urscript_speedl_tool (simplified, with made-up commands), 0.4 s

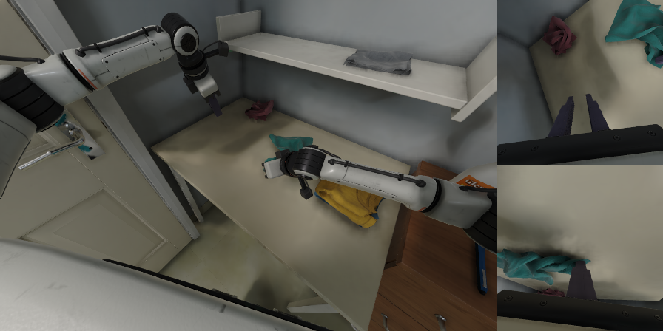R 77 470 412, -23 75 62, -94 0 -35, 0. L -119 316 553, 11 90 41, 52 30 -80, 28. Base. Head 14 49. Camera 1288, 0 75 66, 100 0 0

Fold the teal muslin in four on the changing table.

right: speedl(in_tool([0.085, 0.044, -0.052, -0.03, 0.08, -0.05]), a=5)
right: rq_move(254)
left: speedl(in_tool([0.000, 0.000, 0.000, 0.00, 0.00, 0.00]), a=5)
left: rq_move(199)
set_base([0.000, 0.000, 0.000])
set_head([0.00, 0.00])
